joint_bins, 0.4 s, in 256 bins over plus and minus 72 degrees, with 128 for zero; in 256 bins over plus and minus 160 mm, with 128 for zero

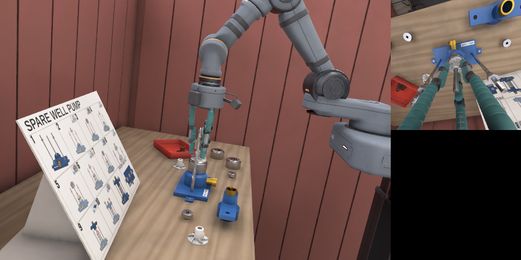R joints 1 -11 30 115 -10 41 -31, 550 54 123, 0 0 -100, -50 87 0, 33. Torso joints 801. Base. Camera 461 1018 410, 11 -97 -23, -98 -14 13

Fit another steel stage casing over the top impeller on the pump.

128 128 125 127 126 133 127 66 128 128 128 128
